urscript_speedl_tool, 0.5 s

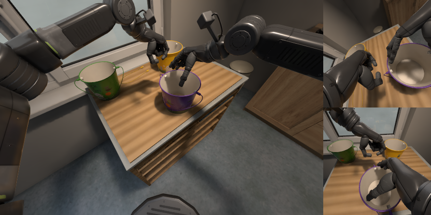R 45 270 378, -56 82 -13, -22 0 98, 96, tips 15 -13 123, 21 105 125, 4 107 125, -13 107 121, -28 106 101. L -18 270 464, 12 99 -12, -67 -1 -74, 10, tips 17 -29 106, 18 -65 108, 6 -43 74, -10 -40 66, -21 -39 60. Base. Head 9 34. Camera 462, -3 78 62, 100 4 0

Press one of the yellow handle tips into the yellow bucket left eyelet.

speedl(in_tool([0.003, 0.000, 0.001, 0.00, 0.00, 0.00]), a=5) # right
rq_move(0) # right
set_thumb([0.000, 0.000, 0.000]) # right
set_index([0.000, 0.000, 0.000]) # right
set_middle([0.000, 0.000, 0.000]) # right
set_ring([0.000, 0.000, 0.000]) # right
set_little([0.000, 0.000, 0.000]) # right
speedl(in_tool([-0.002, 0.003, -0.001, 0.00, 0.00, 0.00]), a=5) # left
rq_move(229) # left
set_thumb([0.000, 0.000, 0.000]) # left
set_index([0.000, 0.000, 0.000]) # left
set_middle([0.000, 0.000, 0.000]) # left
set_ring([0.000, 0.000, 0.000]) # left
set_little([0.000, 0.000, 0.000]) # left
set_base([0.010, -0.019, 0.030])
set_head([0.00, 0.00])
